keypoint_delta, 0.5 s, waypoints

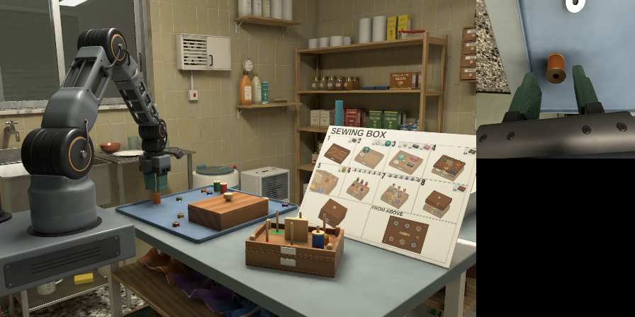R -278 316 1330, 1 100 0, 83 -1 -56, 42. Base. Camera 381, 0 17 99, 100 2 0

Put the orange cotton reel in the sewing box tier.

R500524500500500499500500499 B500500500
